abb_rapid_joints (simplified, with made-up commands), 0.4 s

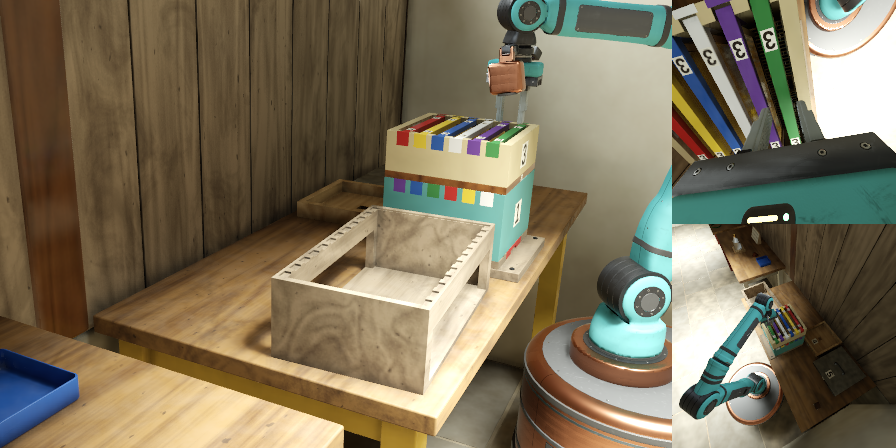R joints -13 -22 107 0 94 -54, 419 85 331, 0 0 -100, -92 38 0, 36. Camera 673 1708 609, 7 -94 -32, -100 -9 3
MoveAbsJ [-13.5,-21.5,107.3,-0.2,94.1,-54.0], v10, fine, tool0;
g_MoveTo 36.2;

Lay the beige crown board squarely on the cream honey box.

MoveAbsJ [-3.2,-17.8,101.0,0.0,96.7,-51.0], v200, fine, tool0;
